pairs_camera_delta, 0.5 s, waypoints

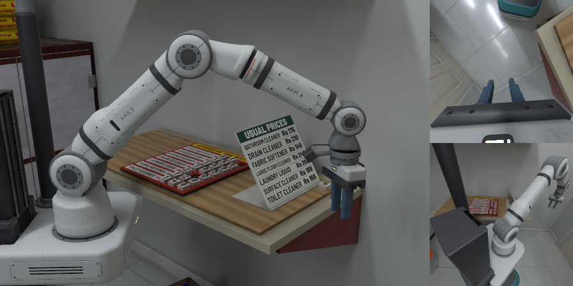R 297 157 1078, 2 95 30, -28 -29 91, 33. Base. Camera 1501, -1 -95 -31

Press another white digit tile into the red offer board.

position x=+0 y=+0 z=+0 rotation rx=+0.4 ry=+0.5 rz=+0.1 | base forward=+13 left=-3 turn_left=+3.2
